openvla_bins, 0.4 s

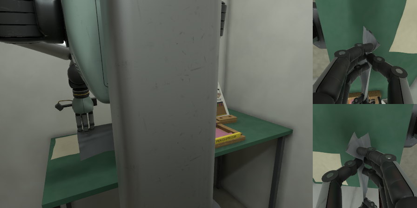R -133 81 882, -3 93 38, 42 35 -84, 0, tips 0 -13 143, 23 -6 143, 0 4 147, -23 -5 144. L -291 104 816, -2 92 38, -41 -36 84, 0, tips 0 12 143, 23 7 143, 0 -4 148, -23 5 144. Base. Camera 490, -3 -96 -26

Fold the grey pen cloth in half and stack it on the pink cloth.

155 124 139 131 127 129 0 128 128 128 128 128 128 128 128 128 128 128 128 155 123 139 130 128 129 1 128 128 128 128 128 128 128 128 128 128 128 128 128 128 128
